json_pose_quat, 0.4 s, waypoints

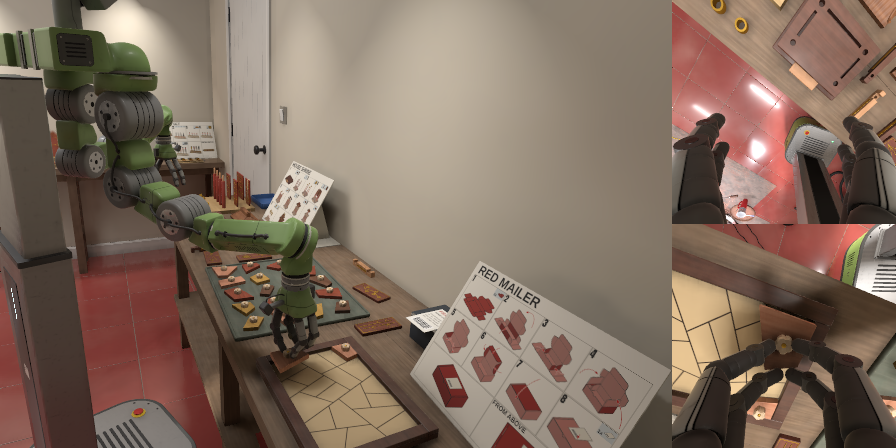R 226 -636 63, 0 0 -100, -4 100 0, 16, tips 18 -16 146, 18 16 146, -18 9 144, -18 -9 144. L 459 461 207, 0 0 -100, 34 -94 0, 126, tips 18 74 147, 18 -74 147, -18 -74 147, -18 74 147. Base. Camera -355 -1323 640, 68 67 -30, 71 -70 4
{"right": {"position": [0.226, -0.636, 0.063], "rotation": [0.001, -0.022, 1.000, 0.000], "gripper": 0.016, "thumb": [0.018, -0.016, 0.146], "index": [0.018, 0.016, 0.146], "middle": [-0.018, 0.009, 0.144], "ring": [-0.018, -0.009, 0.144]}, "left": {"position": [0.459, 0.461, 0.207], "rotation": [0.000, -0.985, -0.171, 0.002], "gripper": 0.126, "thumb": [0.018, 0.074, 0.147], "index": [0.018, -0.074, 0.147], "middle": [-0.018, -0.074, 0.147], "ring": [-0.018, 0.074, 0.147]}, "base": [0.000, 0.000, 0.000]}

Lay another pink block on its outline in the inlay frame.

{"right": {"position": [0.227, -0.635, 0.047], "rotation": [0.001, -0.026, 1.000, 0.000], "gripper": 0.001, "thumb": [0.018, -0.012, 0.145], "index": [0.018, 0.010, 0.144], "middle": [-0.018, 0.008, 0.144], "ring": [-0.018, -0.008, 0.144]}}
